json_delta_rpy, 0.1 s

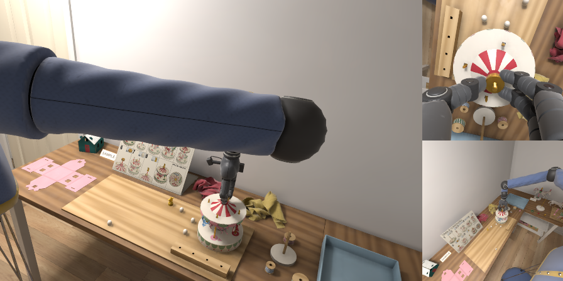R 765 -325 970, 0 0 -100, 88 47 0, 18, tips 0 -20 176, 15 20 178, -15 20 177. Base. Camera 16 -803 1645, 71 54 -45, 64 -76 10

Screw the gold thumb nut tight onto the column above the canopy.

{"arm": {"position": {"x": 0.7, "y": 0.8, "z": -0.1}, "rotation": {"roll": -0.3, "pitch": -0.1, "yaw": -6.5}, "grip": 0.02}}
